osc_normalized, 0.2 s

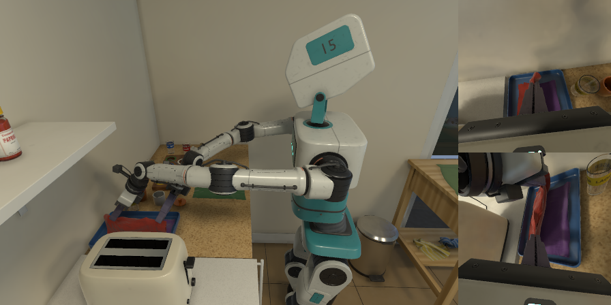R 628 206 76, 41 56 -72, 10 -81 -57, 2. L 802 228 86, 61 8 -79, 13 -99 0, 2. Base. Camera 223 890 729, 17 -88 -45, -98 -17 -3

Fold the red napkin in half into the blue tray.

[0.007, -0.044, -0.053, 0.000, 0.000, 0.000, 1.00, 0.007, -0.053, -0.054, 0.000, 0.000, 0.000, 1.00, 0.000, 0.000, 0.000]
